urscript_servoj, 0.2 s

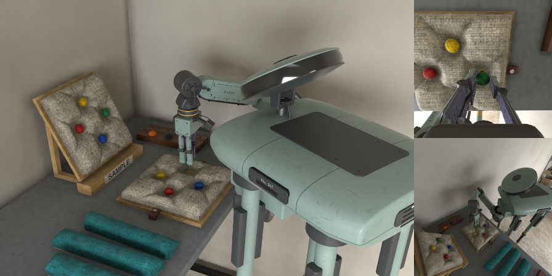R joints 61 112 -49 125 -47 107 -130, 495 56 89, 0 -1 -100, 49 -87 1, 28. Torso joints 483. Base. Camera -578 744 816, 72 -51 -46, -58 -82 0
servoj([1.0631, 1.9621, -0.8468, 2.1832, -0.8126, 1.8634, -2.2745])
rq_move(196)
set_torso([0.483])
set_base([0.000, 0.000, 0.0000])

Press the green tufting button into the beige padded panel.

servoj([1.0626, 1.9521, -0.8499, 2.1948, -0.8149, 1.8572, -2.2751])
rq_move(213)
